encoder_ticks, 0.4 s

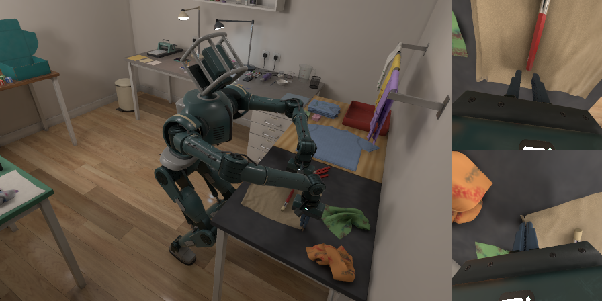R joints 98 21 -113 62 -74 73 127, 599 -158 782, 4 3 -100, -100 0 -4, 2. L joints 95 15 -100 80 96 -83 -27, 501 30 800, 0 1 -100, -100 2 0, 23. Torso joints 248. Base. Camera 636 -940 1592, -38 73 -57, 86 50 6
3163,2289,762,2750,1209,2880,3494,2,3127,2216,913,2957,3140,1107,1743,23,248,0,0,2048

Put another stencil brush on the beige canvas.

3161,2289,762,2748,1209,2879,3494,0,3142,2290,917,2923,3157,1089,1570,26,249,0,0,2048
